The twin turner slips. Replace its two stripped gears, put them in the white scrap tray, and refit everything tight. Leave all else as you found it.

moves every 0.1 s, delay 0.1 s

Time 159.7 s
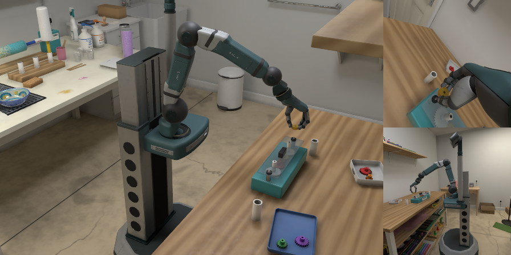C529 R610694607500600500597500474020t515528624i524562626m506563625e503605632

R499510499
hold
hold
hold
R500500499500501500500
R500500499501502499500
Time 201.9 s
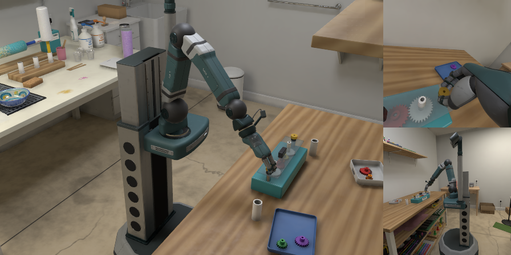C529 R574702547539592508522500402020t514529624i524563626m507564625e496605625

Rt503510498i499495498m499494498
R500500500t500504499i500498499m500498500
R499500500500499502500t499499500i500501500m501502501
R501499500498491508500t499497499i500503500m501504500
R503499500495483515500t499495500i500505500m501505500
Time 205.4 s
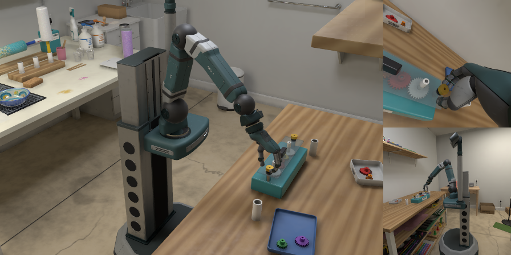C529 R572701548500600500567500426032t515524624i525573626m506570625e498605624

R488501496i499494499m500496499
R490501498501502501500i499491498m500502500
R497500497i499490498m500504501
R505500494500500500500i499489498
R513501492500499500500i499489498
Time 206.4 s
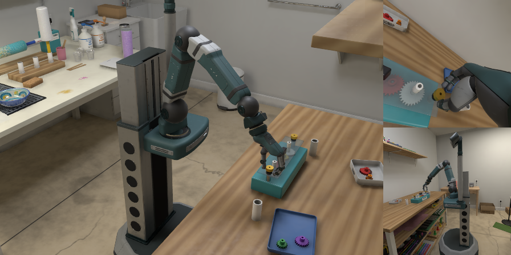C529 R575701544500600500567501426032t511520625i523566624m507569625e501606620

R510500506499498499500t506506499
R512500502500498500500t506508499
R511500499t505509499
R507500500500499500500t503510499
R497500508t501511498
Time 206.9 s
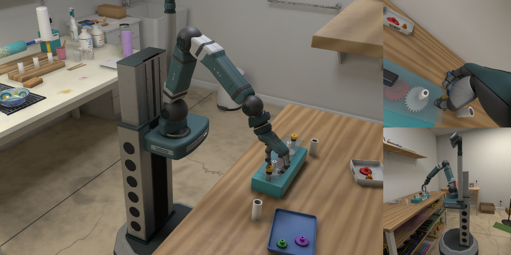C529 R580702546499600500570501429034t518520625i523569625m507570625e503607620

R489500515t499509498
R485499515t498504499
R486499509500501500500t497497501
R490500499500502500500t497495501
R492501492500503500500t498495501m499494499
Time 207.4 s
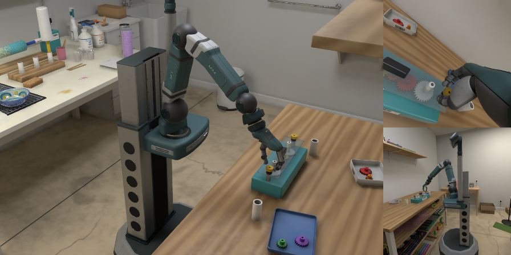C529 R575701551500600500570500429028t517529623i523569625m508575626e498605624

R491501489m498491498
R490501490500503501500m498490498
R489501493501503500500i500499500m498491498
R488501495501503500500i500496500
R488501497500502500500m500496499
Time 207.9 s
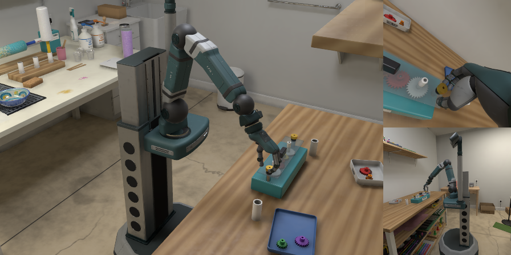C529 R571701547500600500566499425032t515524624i525575626m506567625e498605624

R490501497500502501500i499491499m501502500
R499501495i498489499m501504501
R507501492500500501500i498488498
R507501494i498489498
R503500498500500500500
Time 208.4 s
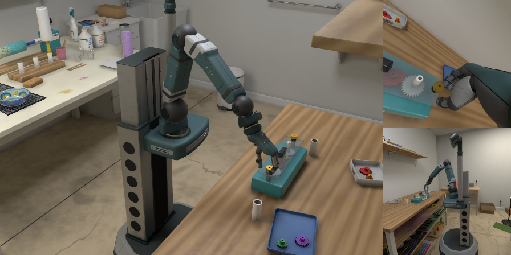C529 R570702544500600500565500424029t515524624i523567625m506569625e498605623

Ri500497499
Ri500499499
R501500499i501500500
R507500498500499500500i500501500
R513500497500498500500i501502500
R513501499500498500500i500503501
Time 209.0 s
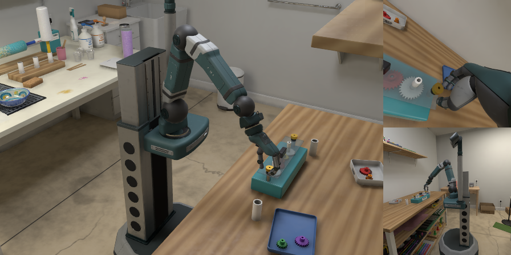C529 R572701544500600500565500424028t515524624i523565624m506569625e500606621

R509500503500498500500i500504501
R507500507500498500500t503504500i500503501
R508500508500498500500t505505500
R510500506500498499500t506507500
R511500502500498499500t506509499
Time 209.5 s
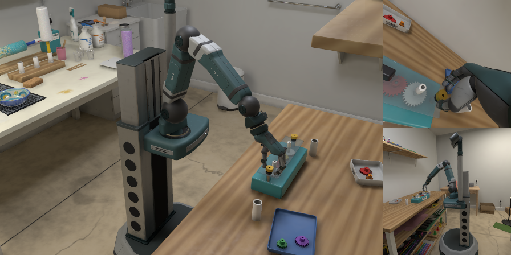C529 R576702546500600500569500427035t512519625i524569625m506569625e501606620

R510500499t504510499
R507499500500499500500t502510498
R498499508t500510498
R488500515t498508498
R485499515t498502500
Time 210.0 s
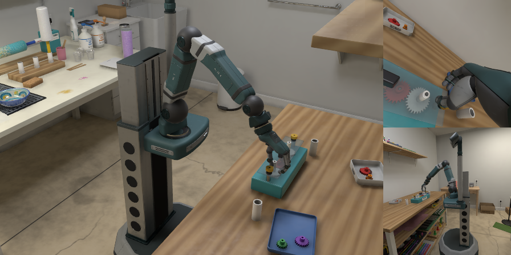C529 R580702547500600500570500429027t519527624i524570626m506569625e502606620

R486500509t497496501
R490501499500502500500t498494501
R492501492
R491501489501503501500m499492498
R490501490501503500500m499491498
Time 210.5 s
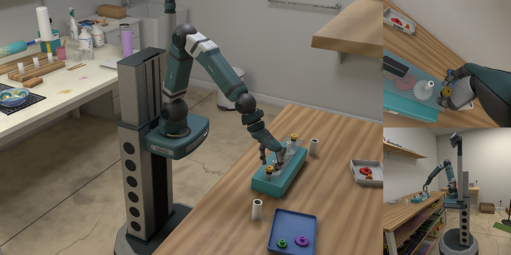C529 R574701550500600499569499428032t515525624i524570626m507576627e498605624

R489500493500503500500m499491498
R488500494500503500500i499497499
R489501496i499494499m500495499
R490501498500502500500i499491499m500501500
R497500497i499490498m500503500
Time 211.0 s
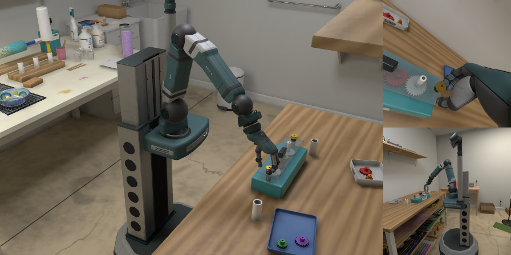C529 R570701547500600500566500425031t515524624i525576626m506566624e497605624

R504500494i499488498m500504501
R513501492500499501500i499488498
R518500492500498501500
R516500497500498500500i499496499
R510500502500498500500i500504501
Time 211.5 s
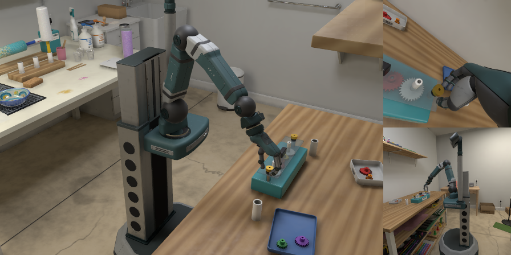C529 R573702543500600500566500425028t515524624i523564624m506569625e500606620

R507500507500498500500i500506501
R508500508500498500500t504506500i501506501
R510500506500498500500t506507500
R511500502500498500500t506509499
R510500499t505510499
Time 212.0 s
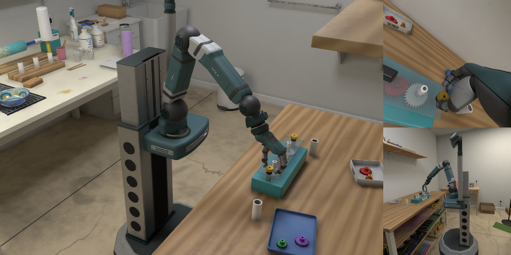C529 R577702546500600500569501428035t513519625i524569625m506569625e502606620

R507499500499499499500t503510499
R498499508t500510499
R489500515t498508499
R485500515t497502499
R486500509t497496500
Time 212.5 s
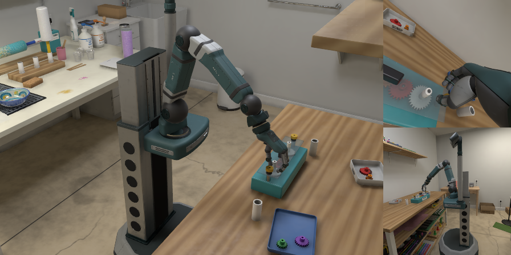C529 R578702549500600500570500429025t518529624i524570625m506569625e501606622

R490500499501502501500
R492501492501503501500t499495501m500495499
R491501489501503500500m499492498
R490501491500503500500m499491497
R489500493500503500500m499491497
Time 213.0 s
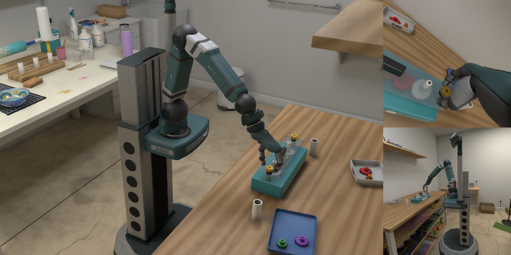C529 R573702549500600500568500427033t515524624i524571625m507575626e498605624

R489500494i499496500m500492498
R489500496500502500500
R490501497500502500500i498491499m500500501
R498501495i498489499m500504502
R507501492i498488498m500504501
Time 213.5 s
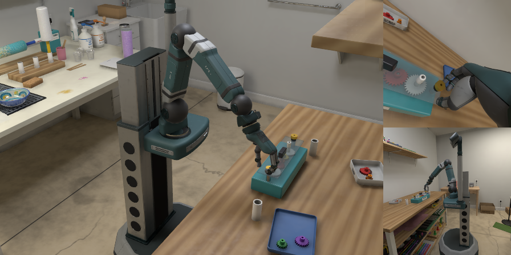C529 R569701546501600499565499424032t515524625i525576626m506565624e497605624

R507501494i499489498
R503500498
hold
Ri500499499
R501500499i500500499
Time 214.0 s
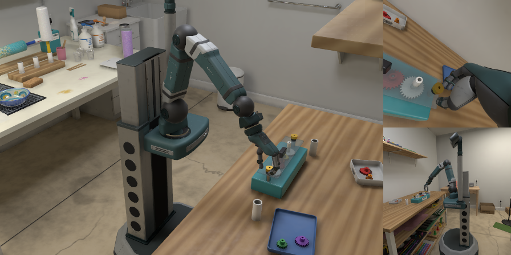C529 R571702544500600500565500424028t515524625i523565625m506569625e499606622

R507500497500499500500i500501500
R512500496500498500500
R512501499i500503501
R508500503500498500500i501503501
R507500507500498500500t503504499
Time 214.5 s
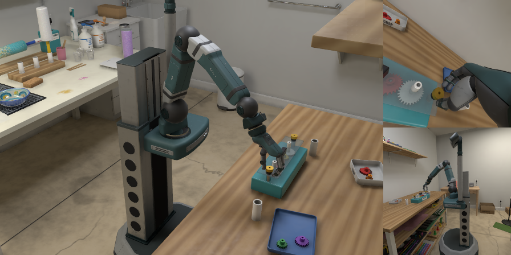C529 R574702543500600500567500425032t513520625i523566625m506569625e501606620

R508500509500498500500t505506499
R510500506500498500500i500501500
R511500502500498500500t506509499
R510500499t504510499
R507500500t502511498
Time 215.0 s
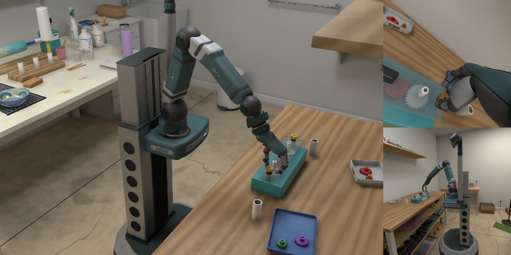C529 R578702546500600500570500428035t516519625i524569625m506569625e502607620

R498500508500499500500t500511498
R489500515t498509498
R485499515t498504500
R486500509500501500500t498496501
R490500499500502500500t498494501
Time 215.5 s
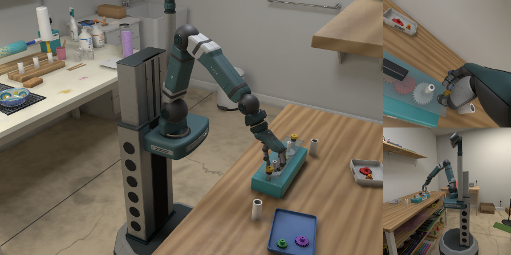C529 R576702551500600500570500429024t517530623i524569625m506570625e499605623

R492500492500503500500
R491501490501503500500m499492499
R490501491501503500500m499491498
R489501492500503500500m499491498
R488501494500503500500
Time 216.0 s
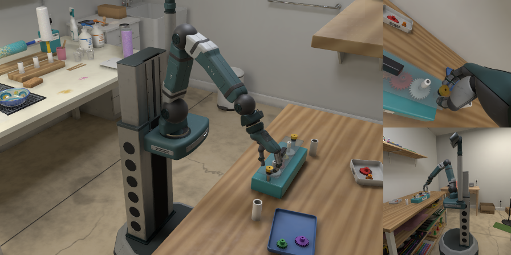C529 R573702548500600500567500426032t515525624i525572626m506572626e498605624

R488501496i499494499
R490501498501502501500i498492499m500501500
R497501497i498490499m501503501
R504501494i498489499m501504501
R513500492500499500500i499489498
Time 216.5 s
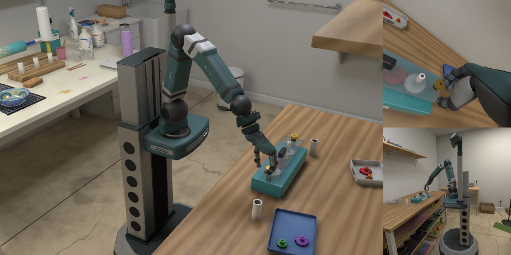C529 R569702546500600500565500424031t515525624i524575626m506567625e497605624

R517500492500498500500i499492498m500501500
R515500496500497500500i500498499
R510500502i501504501
R508500507500498500500i501505501
R508500509500498500500t504505500i501504501
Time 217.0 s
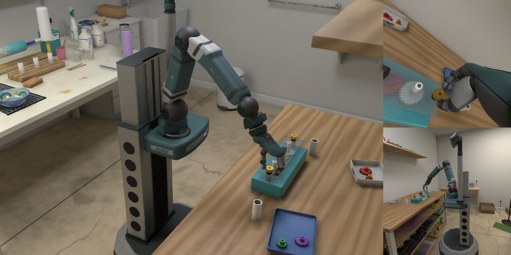C529 R575702544500600500567500426032t512520624i523565624m507569625e501606620

R510500506499498500500t506507500i500502500
R511500502499498499500t506508500
R510500499t505509499i500501500
R507500500500499500500t502510499
R498500508t500510499
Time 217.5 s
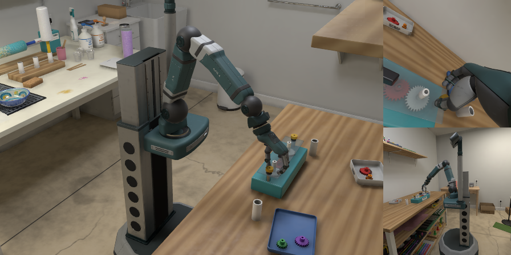C529 R579702546500600500570500428034t518520625i524569625m507569625e503607620

R489500515
R485499515t498503499
R486499509500501500500t498497500
R490500499500502500500t498495500
R492501492m499495499
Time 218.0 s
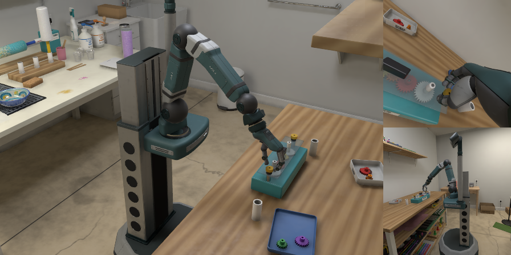C529 R575702551500600500570499429028t517529624i524569625m507574626e498605624

R491501489501503501500m499492498
R490501490501503500500m499491498
R489500492500503500500t499499500m499491498
R488500494500503500500i499497500m499493498
R488501497i499494499
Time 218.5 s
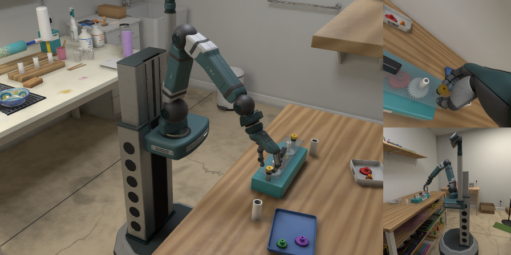C529 R572702547500600500567499426032t516525624i525574626m506570625e498605623

R490501498500502500500i499492499m500501500
R499501495i499490498m501503501
R507501492501500501500i499488498m501504501
R508501494i499489498
hold
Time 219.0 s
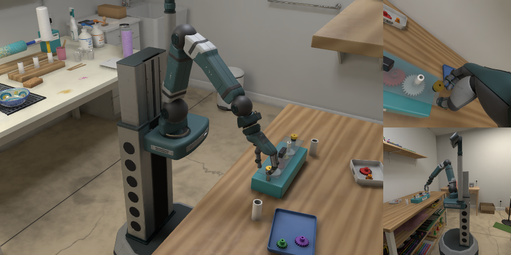C529 R570702545500600500565500424030t515524624i524569625m507568625e498605622

R500499500i499497500
Ri499499500
R501500500
R507500498500499500500i500501500
R512501496500498500500i501502500
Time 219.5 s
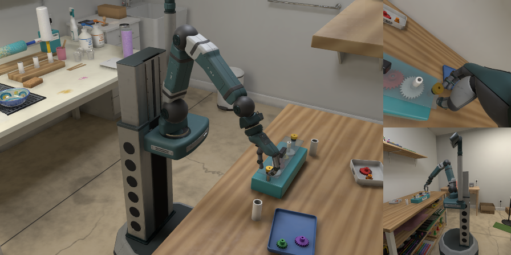C529 R571702544500600500565500424028t515524624i523565625m507570625e499606622

R512501498i501503500
R508500503500498500500i501503500
R507500507499498500500t503504500i500503501
R508500509499498499500t505505500
R510500506500498499500t506507500
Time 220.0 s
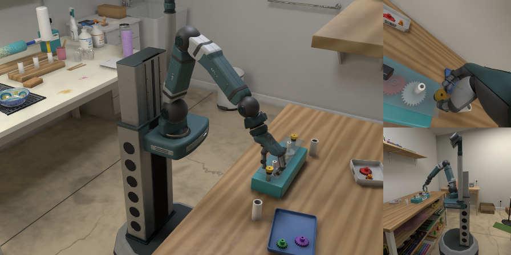C529 R575702545500600500568500427035t511519624i524569625m507570625e501606620

R511500502500498500500t506508500
R510500499t504509499
R507500500t502510499
R498500508500499500500t500510498
R489500515t498509499
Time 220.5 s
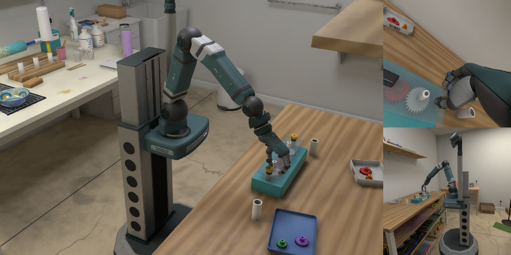C529 R580702547500600500570500429031t519524625i523570626m507570625e503607619

R485499515t497503499
R486499509500501500500t497497500
R491500499500502500500t498495501
R492501492500503500500t499495501m499495499
R491501489501503500500m498492499
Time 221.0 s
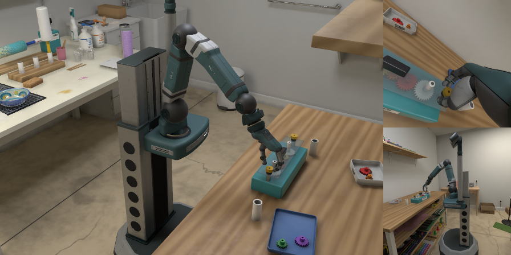C529 R574702551500600499570499428031t515526624i523570626m508576626e498605624

R490501490501503500500m498491498
R489500492500503500500m499491498
R488500494500503500500i500496499m500493498
R488500497i499494499m500495499
R490501497500502501500i499491499m500501501
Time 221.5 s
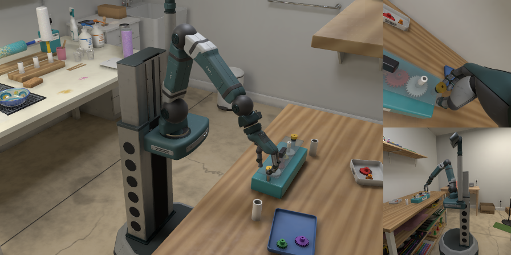C529 R570702547501600500566499425031t515524625i525576626m506566624e498605624

R498501495i498489498m500504501
R506501492501500500500i498487498
R508500494i499489498
hold
Ri500497499
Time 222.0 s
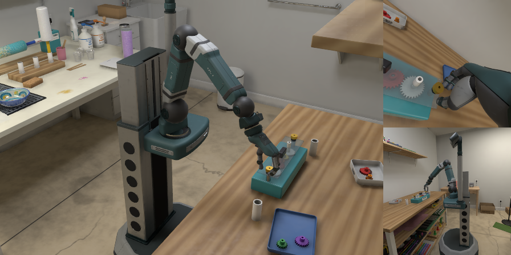C529 R571702544500600500565500424028t515524625i523565625m506569625e499606622

Ri500499499
R501500501499498501500i500500499
R507500506496490504500i500501500
R513500511492482507500i500501501
R511501511490479508500i500501501
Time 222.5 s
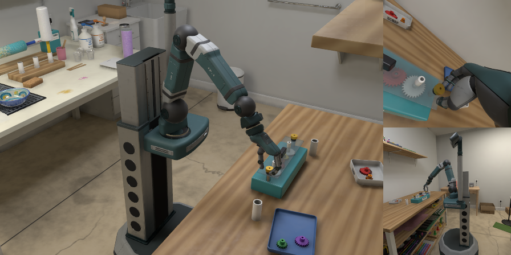C529 R573702545497600496572500431029t515524625i524567624m506569625e499606622

R505501507489480508500
R502500503489481507500i500502500
R502500503488482507500t500506500i500496500m500495500
R501501504487482506500
R500501504487484505500t500506500m500495500
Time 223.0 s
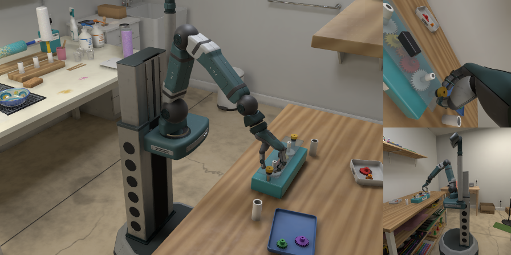C529 R575702547488596475590500457028t515525625i524568625m506569625e500606623

R500500502492491502500t500500499i500501500m500495500
Rt501510497i500496499m500496498
Rt501521493i499491497m500491496
R501500499502502500500t501522493i499490497
R501499498509511497500t501520494i499492498
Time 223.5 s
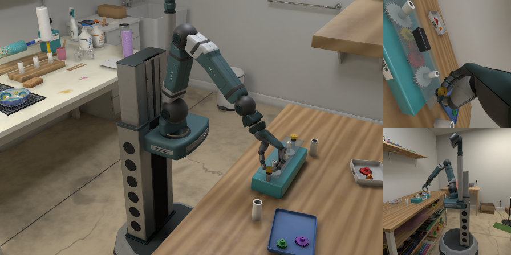C529 R574702547489592462596500471020t516529624i524564625m506564625e498605624

R500499496516521493500t501522493i498491497m500491496
R499499495519527490500t502525491i498490497m500489495
R499499495519530488500t504527490i498489496m499488495
R498499496517530487500
R497499496515530485500
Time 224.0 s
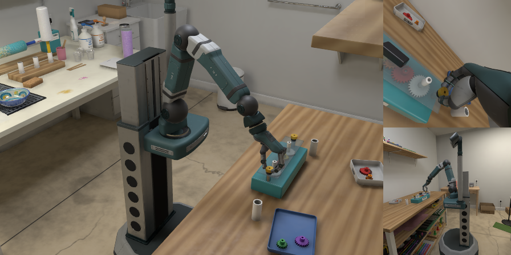C529 R574702547495600494576500434019t513529624i524563625m506564624e500606622

R496500496513530483500t506527490
R495500497512530481500
R495501498510529479500
R494501499509527479500
R496501499505517487500t508527490
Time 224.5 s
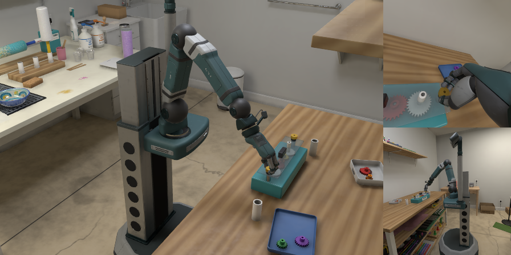C529 R574702547531595509531499405019t511530624i524563625m506564625e498605623

R498501499502506495500
hold
Rt510527490
R499502499t508521493i498494498m500490496
Rt502507498i500499500m500497499
R500502499500497504500t500499500i500503501m500501500
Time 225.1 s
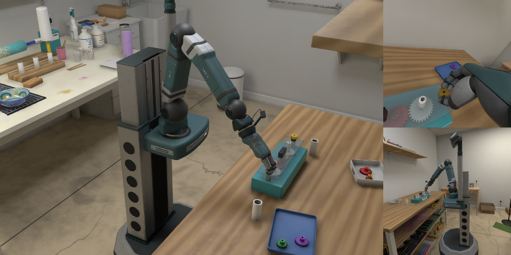C529 R574702547540591508522499402017t512530624i524560623m506565625e496605625

R502502499496486513500t500497500i501505501m500503500
R504501499492473522500t500495500i500508501m500505500
R505502501488466525500t502493500i500512502m500506500
R505503502486463524500t503494500i500514502m500504500
R504500504482462521500t503497500
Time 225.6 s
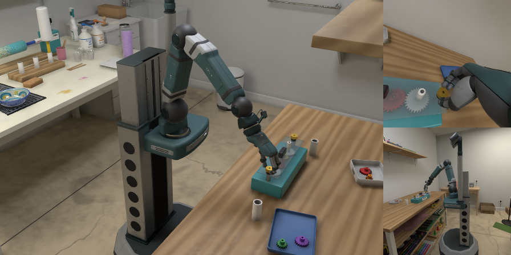C529 R574702547513599506552499414028t512524624i524566624m506570625e499605623

R504499505480462518500t502506500i500497500m500495500
R503500506477463515500t501506500i500496500m500495500
R502501505476467512500
R501501504484480507500t500504500i500496500m501495500
Rt500499500i500496500
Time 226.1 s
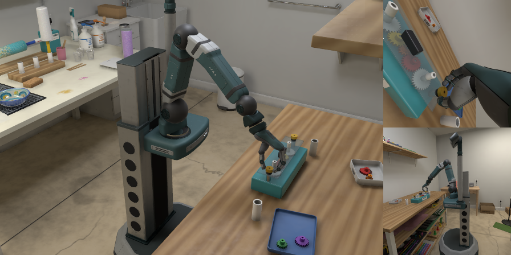C529 R574702547489594467594499465027t515526624i524570625m506567625e499605624

Ri500496500m500495500
R500500500502502500500i500496500m500501500
R500500499509511497500i500496500
R499500497517521493500i500496500
R499499495519527490500t501505499i499498499m500495498
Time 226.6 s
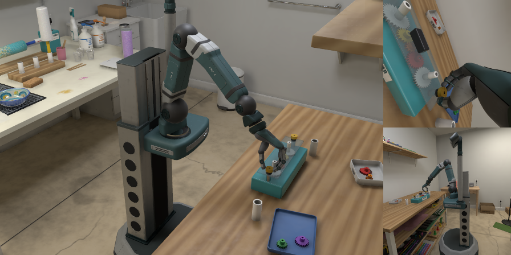C529 R575702547489594467594499465025t515525624i524564625m507566626e499605624

R498499495519529488500t501515496i498494498m499490497
R497500496517530487500t502523493i498490496m499487495
R496500497515530485500t502518495i499492498m499491497
R495500497513530483500t505519494i499492497m500490496
R494500497512530482500t507522493i498491497m500488495
